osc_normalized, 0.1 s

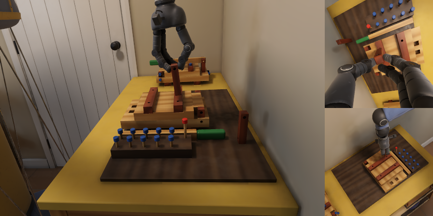R 753 -300 241, 11 -5 -99, -78 61 -12, 8, tips 0 -17 176, 15 19 179, -15 8 175. Base. Camera 605 -980 394, 12 91 -40, 98 -17 -8

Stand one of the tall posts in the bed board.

[-0.157, 0.073, -0.004, 0.012, 0.007, -0.006, 1.00, 0.000, 0.000, 0.000, 0.000, 0.000, 0.000, 0.000, 0.000, 0.000, 0.000, 0.000, 0.000]
